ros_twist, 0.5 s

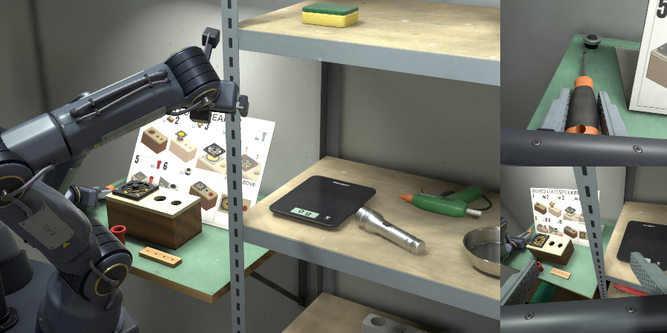R 299 -282 480, 72 48 -50, 51 -86 -9, 110. L 568 391 25, 93 18 -31, 19 -98 0, 33. Base. Camera -610 -1095 876, 72 57 -39, 62 -79 -2

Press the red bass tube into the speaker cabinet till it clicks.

right_twist: {linear: {x: 0.000, y: 0.000, z: 0.000}, angular: {x: 0.00, y: 0.00, z: 0.00}}
right_gripper: {position: 0.110}
left_twist: {linear: {x: -0.020, y: -0.022, z: 0.147}, angular: {x: -0.09, y: 0.44, z: 0.08}}
left_gripper: {position: 0.019}
cmd_vel: {linear: {x: 0.000, y: 0.000}, angular: {z: 0.000}}
